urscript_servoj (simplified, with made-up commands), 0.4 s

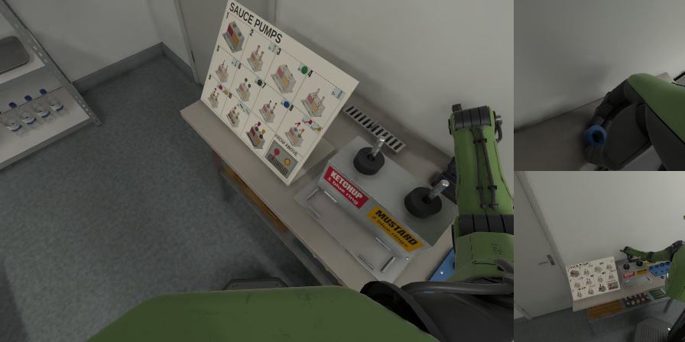R joints 25 41 61 -92 89, 447 -606 15, 0 0 -100, -32 -95 0, 24, tips 15 27 124, 23 66 125, 6 66 125, -10 40 59. Torso joints 678. Base. Camera 117 -3 636, 50 -2 -87, -4 -100 0
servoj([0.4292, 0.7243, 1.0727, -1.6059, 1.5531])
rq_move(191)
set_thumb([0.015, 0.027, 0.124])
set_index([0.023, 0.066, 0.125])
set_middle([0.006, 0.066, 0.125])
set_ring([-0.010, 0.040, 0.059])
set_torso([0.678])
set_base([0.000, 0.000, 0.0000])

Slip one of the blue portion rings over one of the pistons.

servoj([0.4313, 0.7420, 1.1344, -1.6778, 1.5550])
rq_move(229)
set_thumb([0.016, 0.034, 0.123])
set_index([0.023, 0.063, 0.125])
set_middle([0.007, 0.063, 0.124])
set_ring([-0.010, 0.041, 0.058])
set_base([0.000, 0.000, 0.0003])
